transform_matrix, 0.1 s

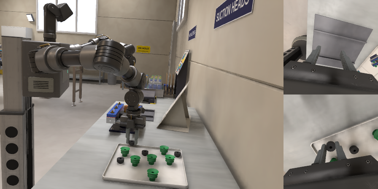R 482 -337 36, 1 0 -100, 92 -39 1, 28. L 529 390 167, 0 0 -100, 97 -25 0, 61. Base. Camera 328 -1397 450, 17 97 -18, 98 -16 7
right matrix: 0.391 0.920 0.010 0.482 0.920 -0.391 -0.001 -0.337 0.003 0.010 -1.000 0.036; gripper: 0.028
left matrix: 0.246 0.969 -0.005 0.529 0.969 -0.246 0.001 0.390 -0.001 -0.005 -1.000 0.167; gripper: 0.061
base: 0.000 0.000 0.000

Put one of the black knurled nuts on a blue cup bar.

right matrix: 0.233 0.972 0.009 0.490 0.972 -0.233 0.001 -0.297 0.003 0.008 -1.000 0.073; gripper: 0.000
left matrix: 0.245 0.970 -0.003 0.528 0.970 -0.245 0.000 0.390 -0.001 -0.003 -1.000 0.167
